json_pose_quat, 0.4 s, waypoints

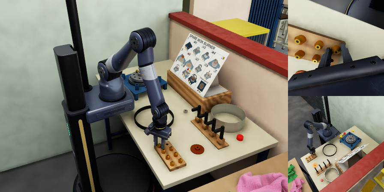R 158 -378 31, 0 0 -100, -51 86 1, 29. Base. Camera -369 -1248 965, 39 76 -53, 88 -47 -2
{"arm": {"position": [0.158, -0.378, 0.031], "rotation": [0.001, 0.266, -0.964, -0.002], "gripper": 0.029}, "base": [0.000, 0.000, 0.000]}

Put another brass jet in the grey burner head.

{"arm": {"position": [0.158, -0.378, 0.030], "gripper": 0.000}}
